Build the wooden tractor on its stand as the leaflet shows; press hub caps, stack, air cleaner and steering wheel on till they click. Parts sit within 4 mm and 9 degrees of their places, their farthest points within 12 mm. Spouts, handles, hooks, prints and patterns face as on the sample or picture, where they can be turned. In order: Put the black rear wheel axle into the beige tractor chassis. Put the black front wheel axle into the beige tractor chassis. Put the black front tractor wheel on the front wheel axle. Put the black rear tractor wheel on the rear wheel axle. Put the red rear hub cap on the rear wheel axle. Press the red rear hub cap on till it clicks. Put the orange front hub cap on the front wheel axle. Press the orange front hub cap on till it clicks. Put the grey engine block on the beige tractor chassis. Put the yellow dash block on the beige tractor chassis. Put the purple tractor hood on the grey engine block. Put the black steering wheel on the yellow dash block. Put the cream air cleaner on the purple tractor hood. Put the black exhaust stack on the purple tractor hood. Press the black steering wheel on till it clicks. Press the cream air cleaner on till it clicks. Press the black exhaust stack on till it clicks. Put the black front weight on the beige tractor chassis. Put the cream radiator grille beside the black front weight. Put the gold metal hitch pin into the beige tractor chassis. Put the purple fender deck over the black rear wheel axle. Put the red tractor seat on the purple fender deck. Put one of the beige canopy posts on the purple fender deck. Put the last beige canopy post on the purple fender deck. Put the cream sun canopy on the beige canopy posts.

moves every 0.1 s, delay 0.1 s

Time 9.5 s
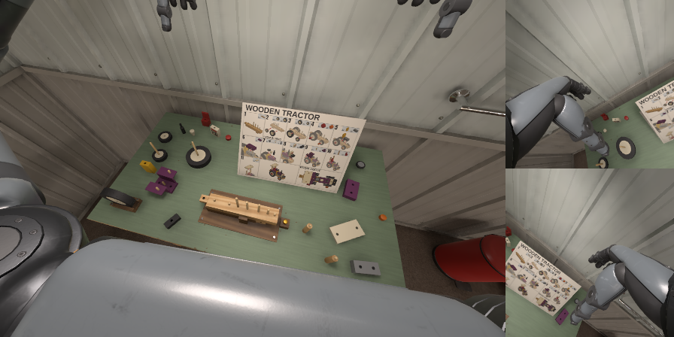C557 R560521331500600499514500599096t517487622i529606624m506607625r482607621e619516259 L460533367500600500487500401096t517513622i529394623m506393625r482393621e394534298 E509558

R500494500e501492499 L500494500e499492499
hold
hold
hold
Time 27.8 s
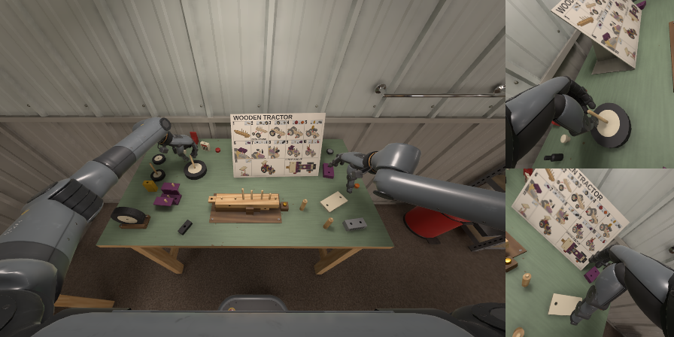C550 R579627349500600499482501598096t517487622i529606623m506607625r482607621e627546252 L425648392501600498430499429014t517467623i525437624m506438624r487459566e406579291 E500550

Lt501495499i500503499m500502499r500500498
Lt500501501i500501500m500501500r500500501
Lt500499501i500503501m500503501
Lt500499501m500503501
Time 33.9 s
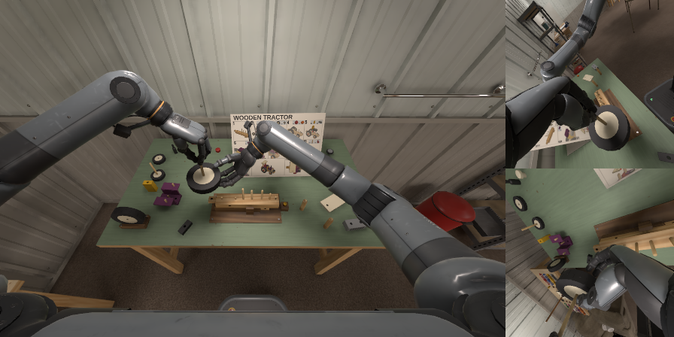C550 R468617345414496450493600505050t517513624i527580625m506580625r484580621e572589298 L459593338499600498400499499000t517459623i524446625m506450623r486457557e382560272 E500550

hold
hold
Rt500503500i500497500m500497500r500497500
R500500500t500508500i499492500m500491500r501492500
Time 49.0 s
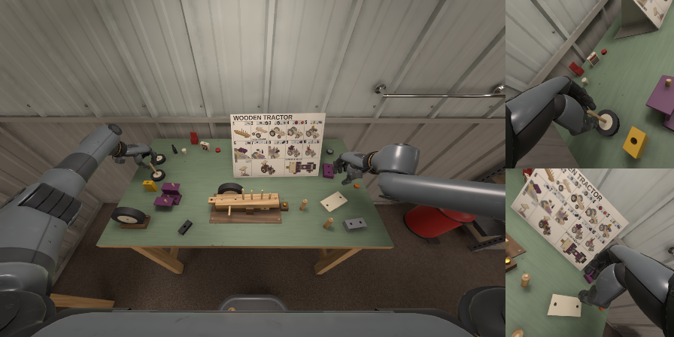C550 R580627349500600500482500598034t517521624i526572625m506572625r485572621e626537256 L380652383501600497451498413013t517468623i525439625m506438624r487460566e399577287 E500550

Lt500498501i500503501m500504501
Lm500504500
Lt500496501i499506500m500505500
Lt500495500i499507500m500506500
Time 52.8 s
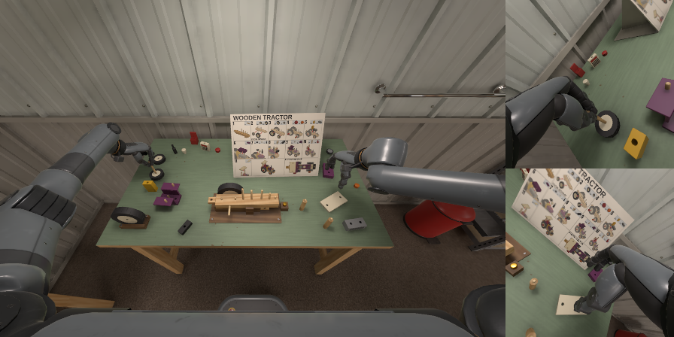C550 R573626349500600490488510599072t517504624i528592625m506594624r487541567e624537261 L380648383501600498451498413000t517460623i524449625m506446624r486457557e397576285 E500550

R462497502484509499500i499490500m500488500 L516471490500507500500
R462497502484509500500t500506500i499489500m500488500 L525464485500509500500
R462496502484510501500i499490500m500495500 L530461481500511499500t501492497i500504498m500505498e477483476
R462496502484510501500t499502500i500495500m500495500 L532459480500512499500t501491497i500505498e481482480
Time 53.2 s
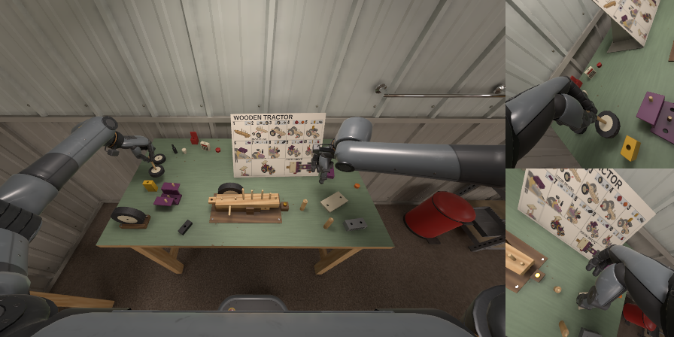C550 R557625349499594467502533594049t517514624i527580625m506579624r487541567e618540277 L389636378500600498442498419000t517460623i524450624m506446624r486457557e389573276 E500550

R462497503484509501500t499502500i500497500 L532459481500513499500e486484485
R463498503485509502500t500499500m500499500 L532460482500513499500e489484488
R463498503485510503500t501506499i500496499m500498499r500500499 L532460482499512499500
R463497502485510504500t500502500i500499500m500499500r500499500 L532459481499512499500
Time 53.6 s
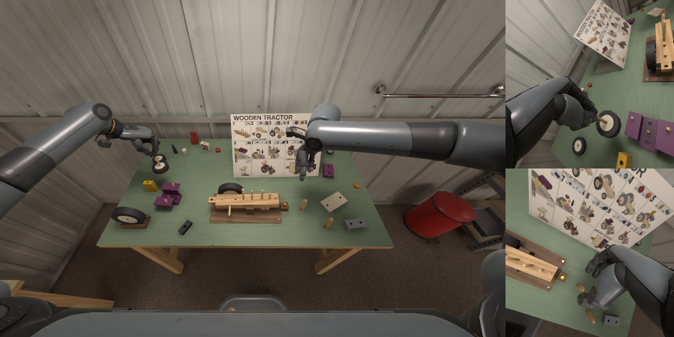C550 R541624349491584447514554583044t517515624i526576625m506576624r487541567e607542292 L402619370500600498428499431000t517459623i524451624m506446625r486457557e382566268 E500550

R463497502484510504500t500504500i500498500m500498500 L533460481500513500500
R464498502485509504500t500499500i500502500m500501501 L534464480500514500500
R464499502485509505500 L536470479500514499500
R464498502485510506500t500499500m500501500r500501500 L538477478499515499500
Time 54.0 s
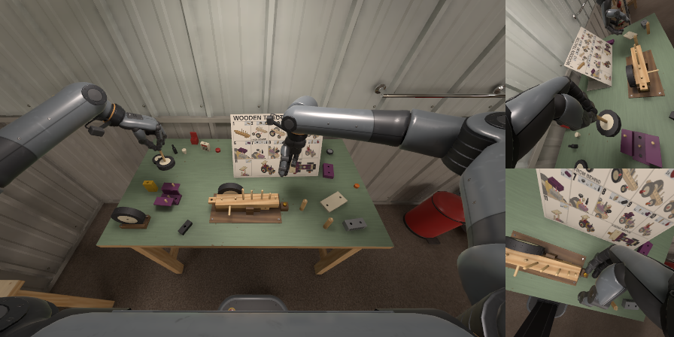C550 R522622350476566429521575563041t517518624i526576625m506576625r487540567e591548304 L419602361499600498415499448000t517459623i524451624m506446625r486457557e379559265 E500550

R464498501486510506500 L541483477499516499500
R465499501486510507500e473510512 L544489475500517499500e501498503
R465499501486510508500 L545494473500517499500t501493498i500502499e502500505
R465499501486510508500 L546497473500518500500t501492497i500503499e504504508
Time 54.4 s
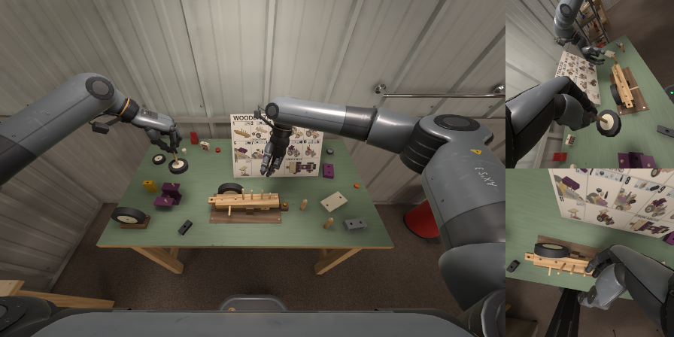C550 R508621350461549422522587544042t517518624i526576624m506576624r487541567e582551308 L435597352499600498406499467000t517459623i524451624m506446625r486457557e379558266 E500550

R464499500487510508500 L546499473500518500500t501493498i500502499e506506511
R464499500487510508500 L542500476499516499500t501494498m500504498
R464499500487510509500 L536500479499513499500i500501499
R464499500488510510500 L525500485500510499500i500501500
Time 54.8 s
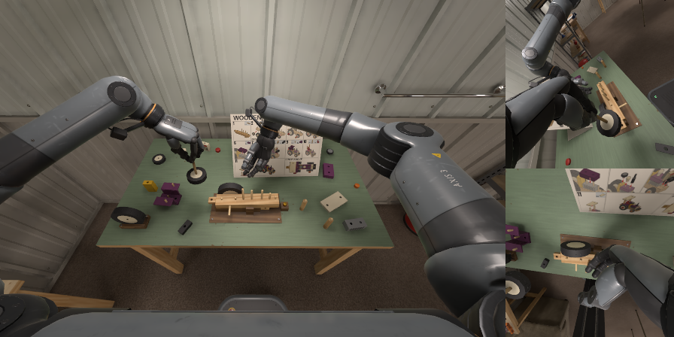C550 R492619350445528421516596523042t517518624i526576624m506576624r487541567e570557311 L453596341499600498400499491000t517459623i524451623m506446625r486457557e381560270 E500550

R465499500488509510500 L515499491500506500500
R468499500489509509500 L506500496500503500500
R472499500491508508500 L502500499
R480499500494506506500
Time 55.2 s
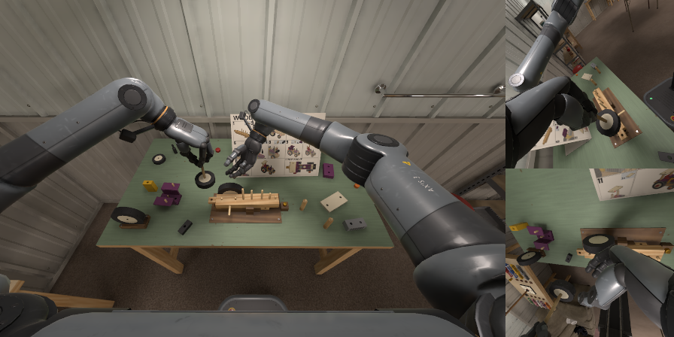C550 R477618350432506427504600504042t517518624i526576624m506576624r487541567e560564311 L459596338499600498400499500000t517459623i524451624m506446625r486457557e383562273 E500550

R489500499497503504500
R496500499
R499500500
hold
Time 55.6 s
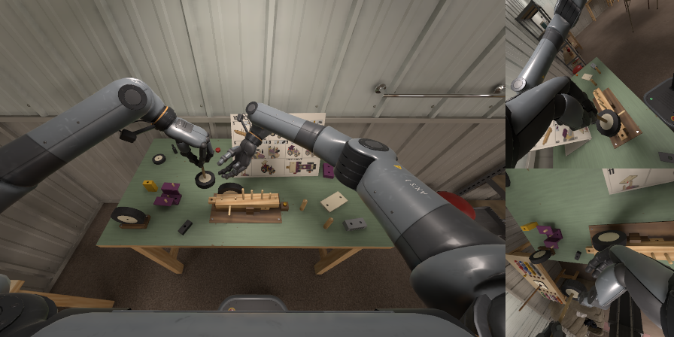C550 R472618350429499429499600500042t517518624i526576624m506576624r487541567e556567311 L459596338499600498400499499000t517459623i524451624m506446625r486457557e383562273 E500550

hold
hold
R499500498499500501500
R498501496498500501500
R495502494497500502500
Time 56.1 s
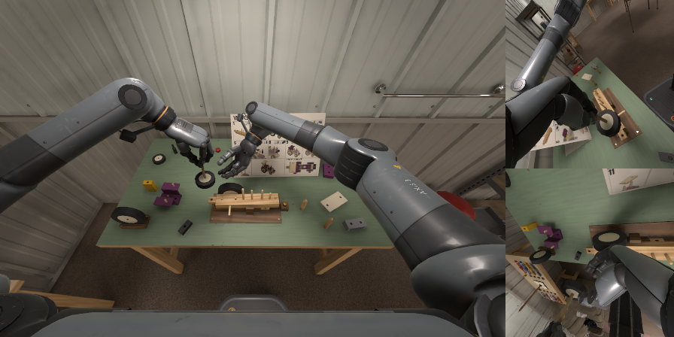C550 R472618350429499429499600500042t517518624i526576624m506576624r487541567e556567311 L459596338499600498400499499000t517459623i524451624m506446625r486457557e383562273 E500550

R492502492497500503500
R490502489497500502500e500502499
R488500488498500501500
R489499489
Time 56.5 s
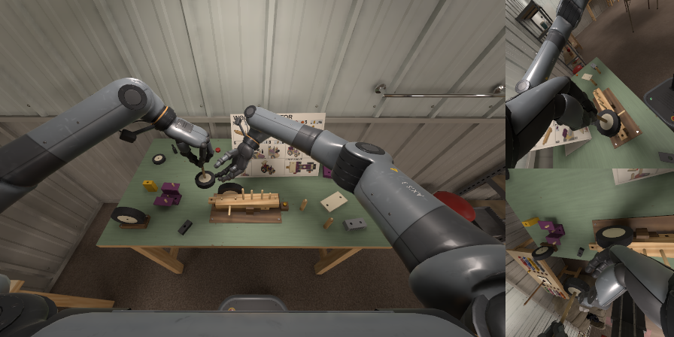C550 R469618346430494429496600495042t517518624i526576624m506576624r487541567e556569310 L459596338499600498400499499000t517459623i524451624m506446625r486457557e383562273 E500550

R490499490
R493499492
R496500495
R498500498
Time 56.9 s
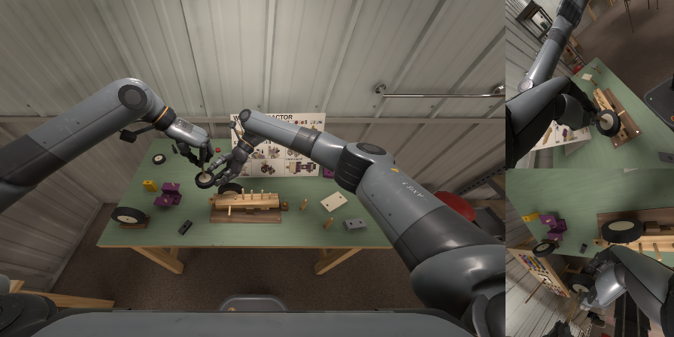C550 R465618342430493429495600494042t517518624i526576624m506576624r487541567e557569310 L459596338499600498400499499000t517459623i524451624m506446625r486457557e383562273 E500550

hold
Rt500503500i500498500m500497500
Rt500509500i499492500m500492500
Rt500512500i499489500m500488500
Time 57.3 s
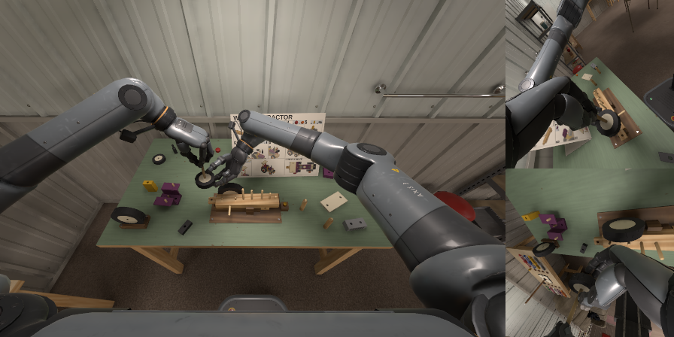C550 R464618341430493429496600494039t517519624i526575624m506574624r487541567e557569310 L459596338499600498400499499000t517459623i524451624m506446625r486457557e383562273 E500550

Rt500511500i499488500m500488500
Rt500511500i499489500m500489500
Rt500505498i500497499m500497499r500500499
Rt501515494i500494497m500494496r500500497
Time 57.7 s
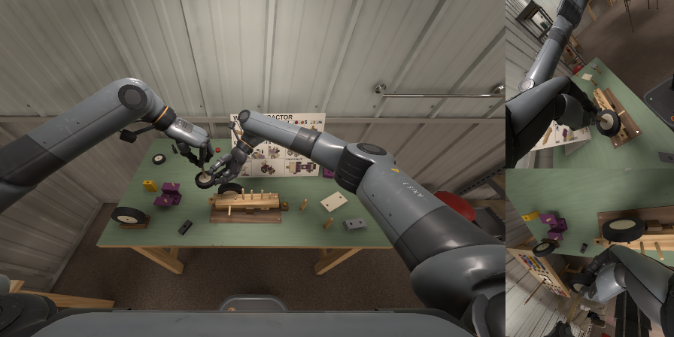C550 R464618341430493429496600494015t517531624i525563625m506562625r487541567e557569310 L459596338499600498400499499000t517459623i524451624m506446625r486457557e383562273 E500550

Rt503525490i499490496m500489494
Rt503525490i499489496r500500497
Rt503525490i499488496m500488495r500500497
Rr500500497 L500499499
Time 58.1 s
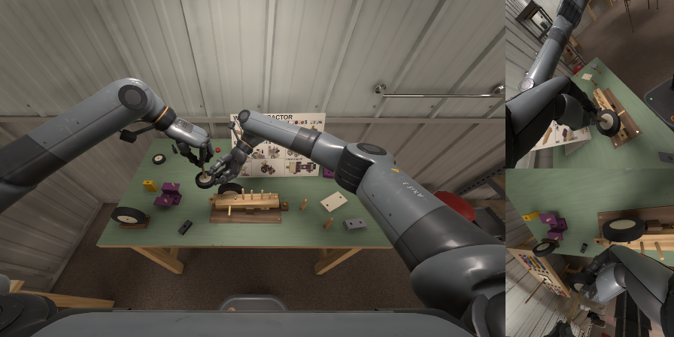C550 R464618341430493429495600494012t517533623i525562624m506562624r487541564e557569310 L459597338499600498400499499000t517459623i524451624m506446625r486457557e383562273 E500550

Rr500500497
Rr500500497
Li500502499m500505498
Rr500501498 Lt501492498i500503499m500506498
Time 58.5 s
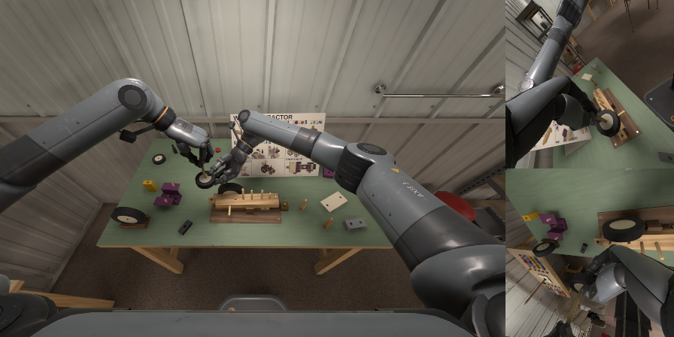C550 R464618341430493429496600495012t517533623i525562624m506561624r487541560e557569310 L459596338499600498400499499000t517459623i524451624m506446625r486457557e383562273 E500550

hold
L500499500t500497498i500499500m500502498r500501502
Rt504525490m500487494r500501499 Lt500505500i501491501m500496499r500503506
Lt500510500i501487500m500492499r500501506
Lt500510501i501487501m500493500r500502507
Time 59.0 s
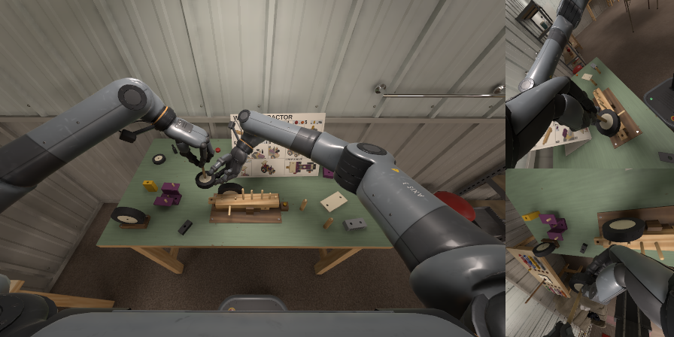C550 R464618341430493429496600495012t517533623i525562624m506561624r487542557e557569310 L459596338499600498400499499004t517463623i524444624m506441624r487459562e383562273 E500550

L500499500i501491500m500494500r500501505
L500499500i500497500m500498500
R500501499 L500496500
R500503500 L500492499i500501500
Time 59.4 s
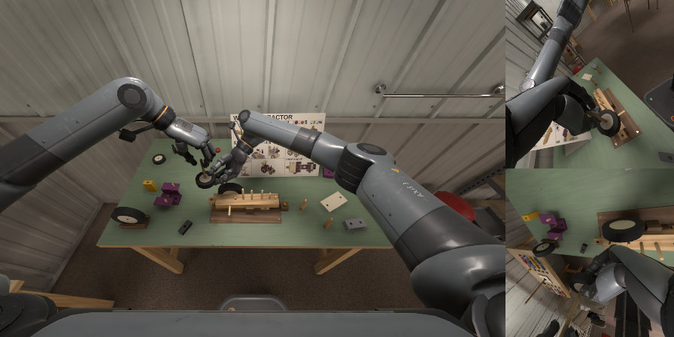C550 R464618341430493429496600494012t517533623i525562624m506561624r486542557e557569310 L459596338499600498400499499017t517469624i525436624m506436624r487460567e383562273 E500550

R500505500 L498483500500499500500
R501505502501500499500 L495477501
R504501507505498496500 L487479503500497500500
R508495513509495493500 L477486504500495500500
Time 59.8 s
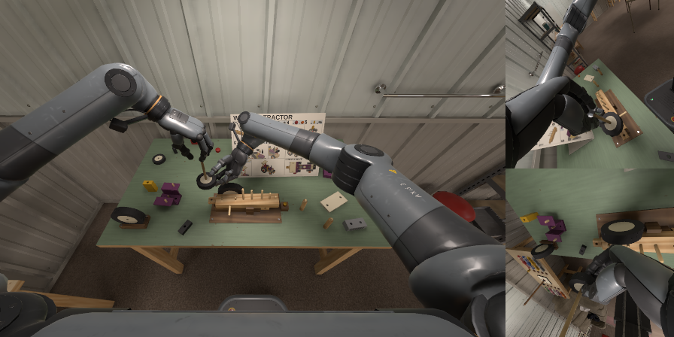C550 R465620342430495429497600496012t517533623i525562624m506561624r486542557e556570310 L458588338499600498400499498016t517470624i525437624m506436624r487460567e382560273 E500550

R510491517512494491500 L471495505500494500500
R510489519514493490500 L469504506500493500500
R511490519515493491500 L469513507500493500500
R512491519515493491500 L469520507501493500500
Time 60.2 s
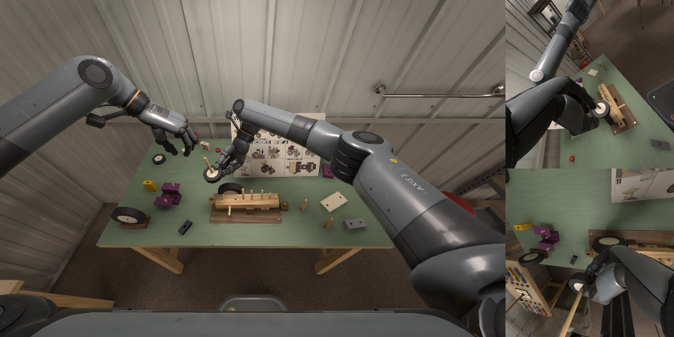C550 R469617350437517424509598515012t517533623i525562624m506561624r486542557e553563312 L446587341500600498401499489016t517470624i525437624m506436624r487460567e379556267 E500550

R513493519515493491500 L470529507501494500500e493500482
R513494519516493492500 L470535506500494500500e495500486
R512496518516494493500 L469539506500493500500
R512497518516494493500e503484502 L468542507501493500500
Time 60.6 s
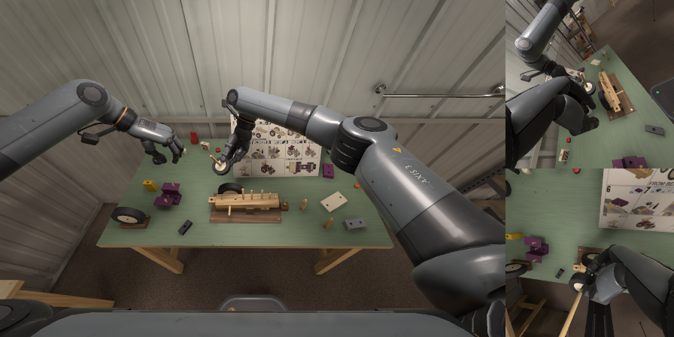C550 R476616359450545426519589541012t517533623i525562624m506561624r486542557e551554313 L430603344500600499403500478016t517470624i525437624m506436624r487460567e376557259 E500550

R512497517517493494500 L469542507501493500500
R513497517517493494500 L471541506501493500500
R513498516517494495500 L474537505500494501500
R513498517517494496500 L478531504500495501500
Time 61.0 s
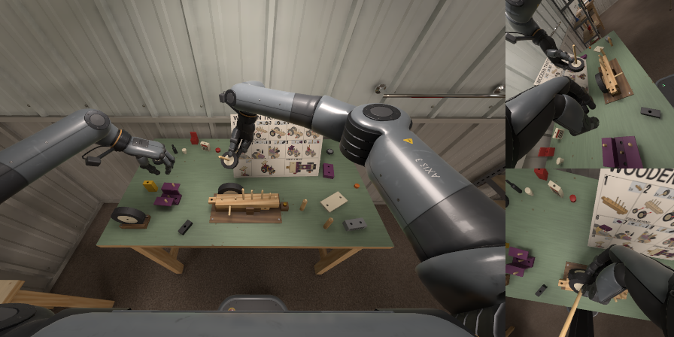C550 R481616367462566435520574564012t517533623i525562624m506561624r486542557e555549314 L418620346500600500405500468016t517470624i525437624m506436624r487460567e376562256 E500550

R513498517517494496500 L485521503
R513498517517493497500 L491512502501498500500
R514499516517493498500 L496506501
R514502514517494498500
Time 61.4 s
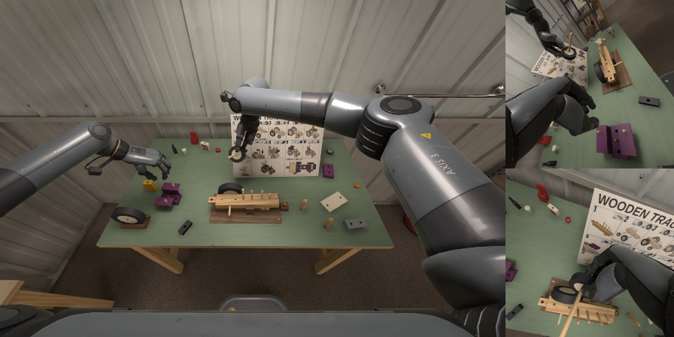C550 R487616375471582451515555582012t517533623i525562624m506561624r486542557e562546314 L413627347500600500406500465016t517470624i525437624m506436624r487460567e377565256 E500550

R516508511517495499500e522494497
R517515508516495500500
R519523503515495500500
R520532499514495500500
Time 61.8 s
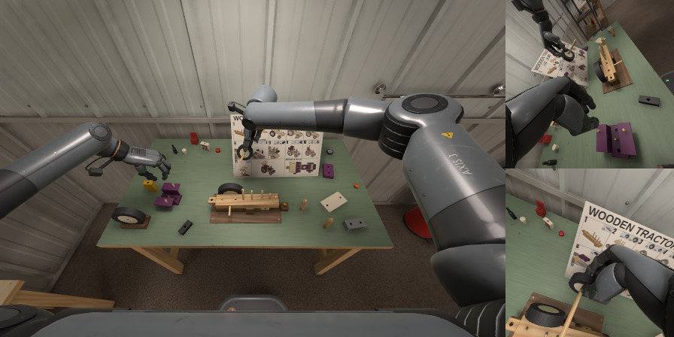C550 R493621379475591468510536593012t517533623i525562624m506561624r486542557e569545313 L413627347500600500406500465016t517470624i525437624m506436624r487460567e377565256 E500550

R522540495513495501500
R523545492512495501500
R524548490512496501500
R523548490512496502500e523531486
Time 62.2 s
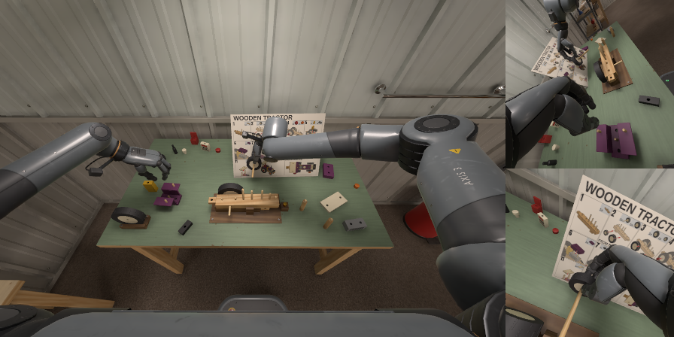C550 R503638377475595483502518598012t517533623i525562624m506561624r486542557e580552309 L413627347500600500406500465016t517470624i525437624m506436624r487460567e377565256 E500550

R521544490511496502500
R518538492509497501500
R513526495507498501500
R508516497505498501500
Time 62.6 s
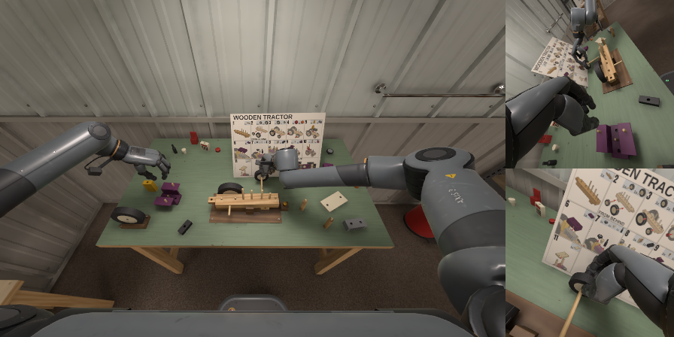C550 R511656374474596497496503600012t517533623i525562624m506561624r486542557e589568302 L413627347500600500406500465016t517470624i525437624m506436624r487460567e376565256 E500550

R504507499
R501502500
hold
hold
hold
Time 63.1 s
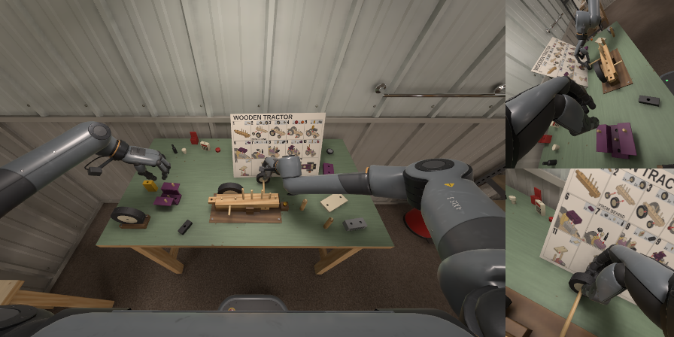C550 R512658374473596498495500600012t517533623i525562624m506561624r486542557e590570300 L413627347500600500406500465016t517470624i525437624m506436624r487460567e376565256 E500550

R500500498
R500500496
R500500494500499501500
R500500492
R500501490500499501500
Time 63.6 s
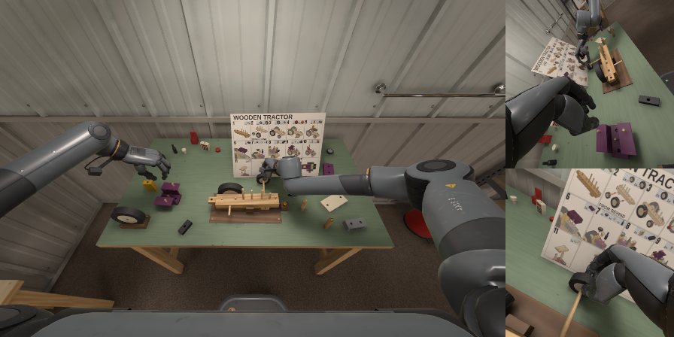C550 R512658372472596498495500600012t517533623i525562624m506561624r486542557e591570300 L413627347500600500406500465016t517470624i525437624m506436624r487460567e376565256 E500550

R500501488
R500500484e507499495
R500499482e508498495
R501500481
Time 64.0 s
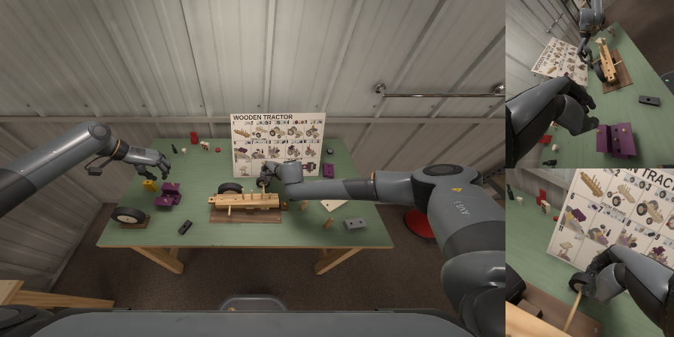C550 R512659367472596498494500600012t517533623i525562624m506561624r486542557e594571298 L413627347500600500406500465016t517470624i525437624m506436624r487460567e376565256 E500550

R501501481
R500500486
R500500491
R500500496
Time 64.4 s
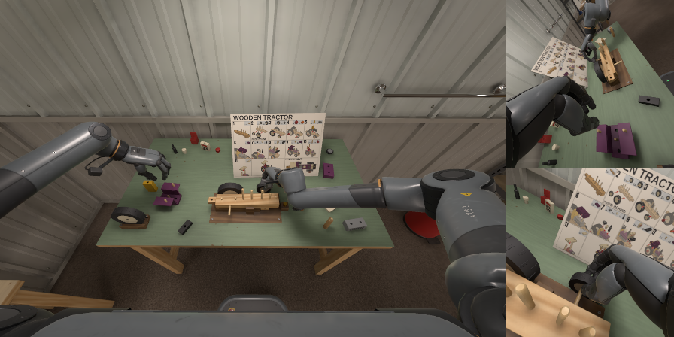C550 R512659360472596498494500600012t517533623i525562624m506561624r486542557e597572295 L413627347500600500406500465016t517470624i525437624m506436624r487460567e376565256 E500550

hold
hold
hold
hold
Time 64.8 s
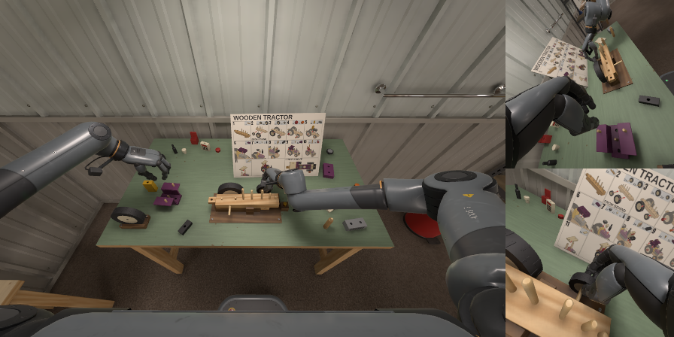C550 R513659359472596498494500600012t517533623i525562624m506561624r486542557e598572295 L413627347500600500406500465016t517470624i525437624m506436624r487460567e376565256 E500550

hold
Rt501513496i500493498m500494497
R500500501t499500500i500499500m500499500
Rt500499500i500501500m500501500
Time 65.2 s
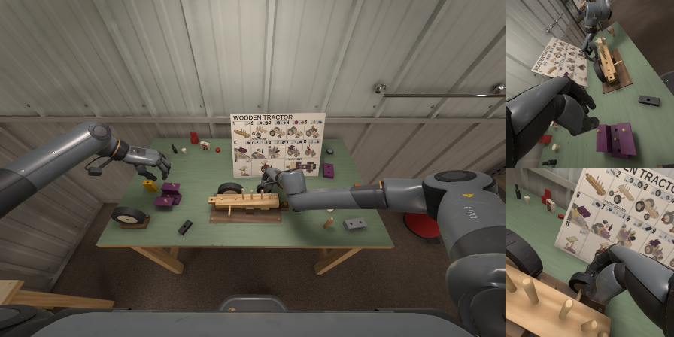C550 R512659359472596498494500600013t517532623i525562624m506562624r486542557e598572295 L413627347500600500406500465016t517470624i525437624m506436624r487460567e376565256 E500550

Rt500499500i500502500m500501500
Rt500499500i500502500m500502500
Rt500498500i500503500m500503500
Rt500497500i500503500m500503500
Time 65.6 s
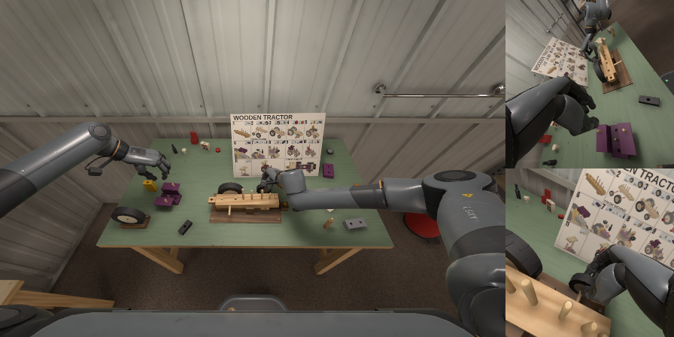C550 R512659359472596498494500600018t517530623i525565624m506564624r486542557e597572295 L413627347500600500406500465016t517470624i525437624m506436624r487460567e376565256 E500550

R500499500t500497500i500501500r500499502
R500496500t500497500i500501500m500502500r500499505
R500491500r500499505
R500484499i500501500r500499506
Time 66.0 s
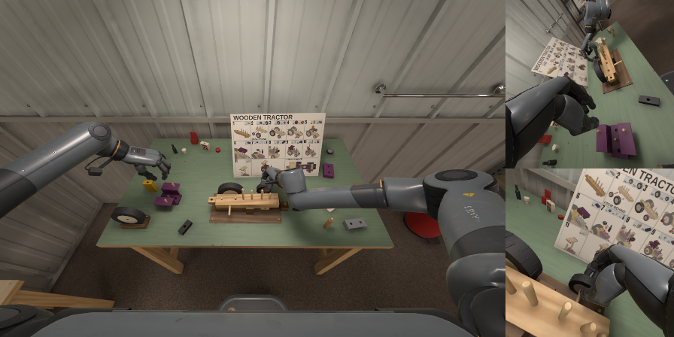C550 R512657359472596498494500600024t517526623i525567624m506567624r487541561e598571295 L413627347500600500406500465016t517470624i525437624m506436624r487460567e376565256 E500550

R501477499r500499505e506483502
R500474499e506481502
R500476499i500501500e505481502
R500479499e504485501
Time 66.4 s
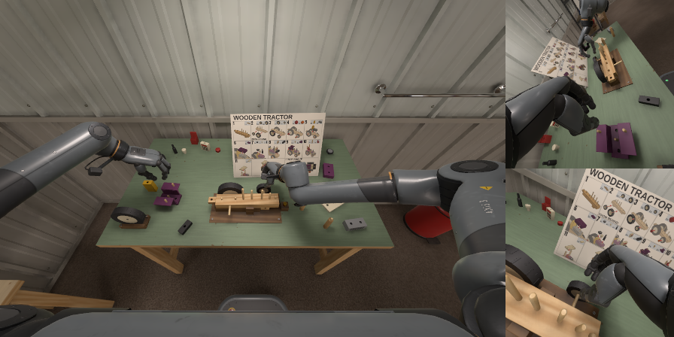C550 R512648359472596498494500600025t517526623i525567624m506568624r487540566e600566295 L413627347500600500406500465016t517470624i525437624m506436624r487460567e376565256 E500550

R500483500
R500488500
R500493501
R500497500
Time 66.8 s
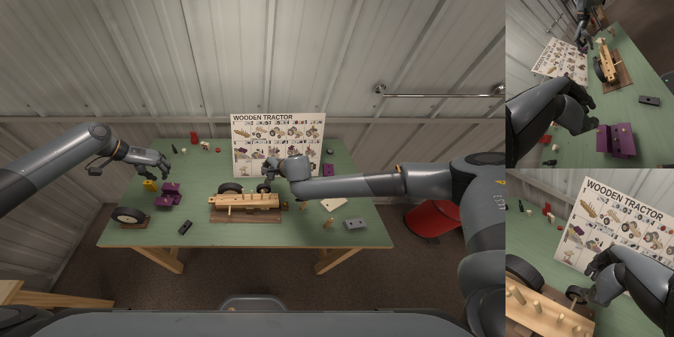C550 R513642359472596498494500600025t517526623i525568624m506568624r487540566e601560296 L413627347500600500406500465016t517470624i525437624m506436624r487460567e376565256 E500550

hold
hold
B501500500
B510500500
B524500500
